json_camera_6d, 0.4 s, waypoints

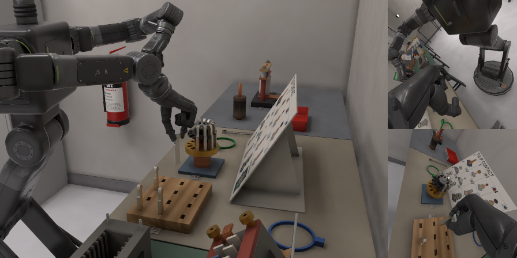R -42 16 961, 2 93 36, 78 -23 57, 3, tips 15 34 124, 16 60 125, 7 44 64, -9 41 57, -21 41 52. L -151 -206 1327, 1 93 35, 55 -30 78, 30, tips 16 -16 107, 16 -78 108, 6 -43 74, -10 -40 66, -21 -39 59. Base. Camera 1430, -1 -93 -36
{"right": {"position": [-0.042, 0.016, 0.961], "rotation": [-0.620, -0.272, 0.736, 0.784, -0.234, 0.575], "gripper": 0.003, "thumb": [0.015, 0.034, 0.124], "index": [0.016, 0.060, 0.125], "middle": [0.007, 0.044, 0.064], "ring": [-0.009, 0.041, 0.057], "little": [-0.021, 0.041, 0.052]}, "left": {"position": [-0.151, -0.206, 1.327], "rotation": [-0.834, -0.184, 0.520, 0.552, -0.304, 0.777], "gripper": 0.030, "thumb": [0.016, -0.016, 0.107], "index": [0.016, -0.078, 0.108], "middle": [0.006, -0.043, 0.074], "ring": [-0.010, -0.040, 0.066], "little": [-0.021, -0.039, 0.059]}, "base": [0.000, 0.000, 0.000]}

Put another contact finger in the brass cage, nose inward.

{"right": {"position": [-0.032, -0.041, 1.001], "rotation": [-0.118, -0.351, 0.929, 0.993, -0.062, 0.102], "gripper": 0.000, "thumb": [0.017, 0.052, 0.118], "index": [0.018, 0.044, 0.119], "middle": [0.007, 0.045, 0.063], "ring": [-0.010, 0.042, 0.056], "little": [-0.021, 0.042, 0.051]}, "left": {"position": [-0.150, -0.205, 1.328], "rotation": [-0.834, -0.186, 0.520, 0.552, -0.302, 0.777], "gripper": 0.030, "thumb": [0.016, -0.016, 0.107], "index": [0.016, -0.078, 0.108], "middle": [0.006, -0.043, 0.073], "ring": [-0.010, -0.040, 0.066], "little": [-0.021, -0.039, 0.060]}, "base": [0.000, 0.000, 0.000]}
